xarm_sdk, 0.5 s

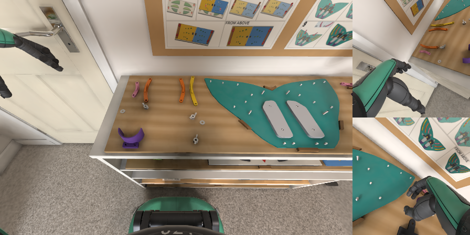R 489 -650 89, -1 -1 -100, 100 -3 -1, 24, tips 15 27 124, 24 66 125, 6 66 125, -10 40 66, -22 39 60. L 428 348 191, 0 0 -100, -85 53 0, 96, tips 15 12 123, 21 -106 124, 4 -106 125, -13 -107 122, -28 -104 102. Base. Head 0 43. Camera 170 0 392, 58 0 -82, 0 -100 0
right.set_servo_cartesian([489.2, -650.1, 89.0, -179.6, 0.4, 88.4])
right.set_gripper_position(215)
right.move_thumb(15.0, 26.9, 124.2)
right.move_index(23.6, 66.1, 125.2)
right.move_middle(6.1, 66.3, 125.1)
right.move_ring(-9.9, 40.2, 66.3)
right.move_little(-21.5, 39.0, 59.9)
left.set_servo_cartesian([428.5, 348.2, 190.8, -179.9, 0.3, -122.0])
left.set_gripper_position(850)
left.move_thumb(15.1, 12.0, 123.1)
left.move_index(21.1, -105.7, 124.2)
left.move_middle(4.0, -106.2, 125.3)
left.move_ring(-12.5, -106.9, 121.5)
left.move_little(-28.1, -104.4, 102.2)
base.move(0.0, 0.0, 0.0)
head.move(0.0, 42.9)

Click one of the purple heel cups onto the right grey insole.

right.set_servo_cartesian([503.3, -720.0, 84.4, -179.6, 0.5, 66.7])
right.move_thumb(15.1, 27.1, 124.2)
right.move_index(23.3, 66.0, 124.9)
right.move_middle(6.5, 65.9, 124.8)
right.move_ring(-9.1, 40.2, 65.9)
right.move_little(-21.3, 39.0, 60.0)
head.move(0.0, 42.7)
